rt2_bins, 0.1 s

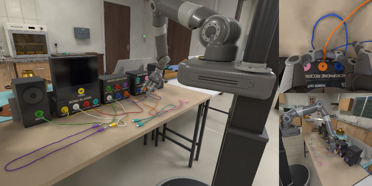R 513 -378 42, 28 -1 -96, 22 97 6, 5, tips 0 -18 159, 30 92 177, 0 11 161, -30 92 177. Base. Camera -7 718 437, 47 -82 -32, -86 -51 4

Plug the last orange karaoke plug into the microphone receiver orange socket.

0 129 128 128 128 128 128 255 128 126 129 128 131 127 128 130 130 128 128 128 128 128 128
